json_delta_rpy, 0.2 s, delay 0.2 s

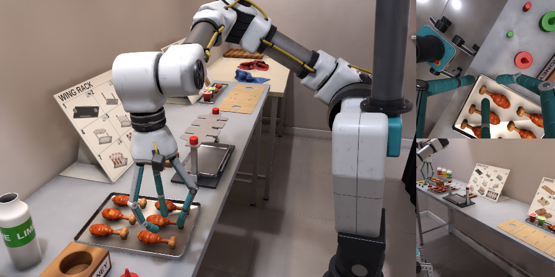R 373 242 968, -10 -2 -100, 98 19 -10, 41, tips 0 -27 199, 23 13 199, -23 13 199. Base. Camera 70 685 1399, 39 -82 -43, -90 -43 0

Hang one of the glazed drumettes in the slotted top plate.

{"arm": {"position": {"x": 0.5, "y": -3.2, "z": -2.2}, "rotation": {"roll": 0.0, "pitch": 0.2, "yaw": 0.2}}}
